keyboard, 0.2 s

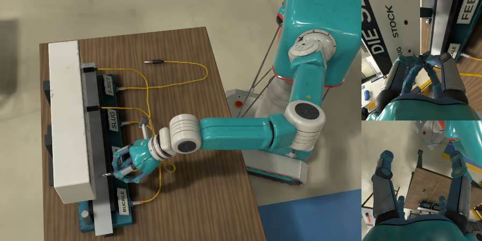R 270 793 1079, 0 100 0, -24 0 -97, 126, tips 0 -73 123, 72 0 123, 0 72 123, -72 0 123. L -102 947 396, -74 65 -17, 30 54 78, 5, tips 0 13 120, 4 0 116, 0 -5 116, -15 0 121. Camera 1131, 5 87 50, 100 -6 0

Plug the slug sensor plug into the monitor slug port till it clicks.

L> a7 r2 s3 e1 j1 x5
